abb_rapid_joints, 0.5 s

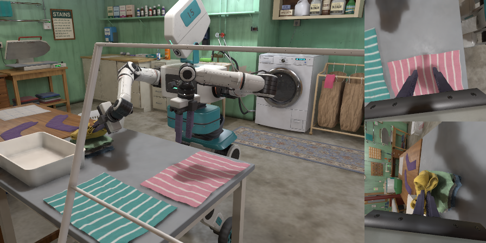R joints 107 -13 -136 50 -81 112 -134, 545 -185 119, -1 -85 -53, 1 53 -85, 7. L joints 110 55 -93 105 -72 96 -40, 432 247 141, -1 -9 -100, -100 1 0, 51. Torso joints 214. Base. Camera 1289 940 553, -74 -60 -30, -63 78 -1
T_ROB_R: MoveAbsJ [107.2,-12.7,-135.8,49.8,-80.9,112.0,-133.7], vmax, fine, tool0;
T_ROB_R: g_MoveTo 6.8;
T_ROB_L: MoveAbsJ [109.7,55.4,-92.9,105.1,-72.3,96.2,-39.6], vmax, fine, tool0;
T_ROB_L: g_MoveTo 51.4;
Set_torso [214.1];
Set_base [0.0,0.0,0.0];

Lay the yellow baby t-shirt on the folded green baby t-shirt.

T_ROB_R: MoveAbsJ [101.1,-14.9,-134.2,45.2,-86.2,113.4,-133.3], vmax, fine, tool0;
T_ROB_R: g_MoveTo 5.1;
T_ROB_L: MoveAbsJ [109.6,55.5,-93.0,105.2,-72.3,96.2,-39.7], vmax, fine, tool0;
